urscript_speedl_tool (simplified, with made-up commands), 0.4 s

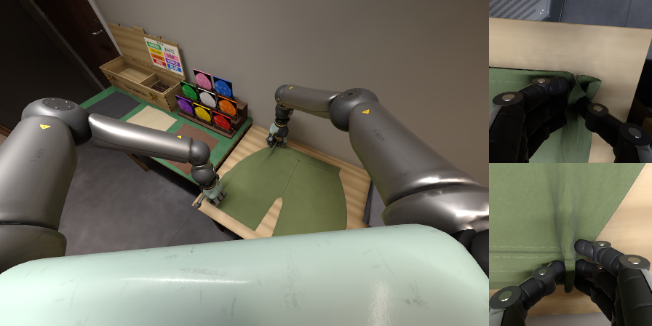R 170 698 557, 0 100 0, -86 0 51, 9, tips 0 -15 145, 23 13 147, 0 12 147, -23 10 147. L -133 699 255, 0 100 0, -86 0 51, 8, tips 0 15 145, 23 -11 147, 0 -11 147, -23 -11 147. Base. Head -5 58. Camera 1478, 0 85 53, 100 0 0

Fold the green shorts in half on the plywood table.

right: speedl(in_tool([0.000, -0.003, 0.000, 0.00, 0.00, 0.00]), a=5)
right: rq_move(255)
right: set_thumb([0.000, 0.000, 0.001])
right: set_index([0.000, -0.014, -0.001])
right: set_middle([0.000, -0.012, 0.000])
right: set_ring([0.000, -0.015, 0.001])
left: speedl(in_tool([0.000, -0.004, 0.000, 0.00, 0.00, 0.00]), a=5)
left: rq_move(255)
left: set_thumb([0.000, 0.005, -0.001])
left: set_index([0.000, 0.014, -0.001])
left: set_middle([0.000, 0.009, 0.001])
left: set_ring([0.000, 0.013, 0.001])
set_base([0.000, 0.000, 0.000])
set_head([0.00, 0.00])
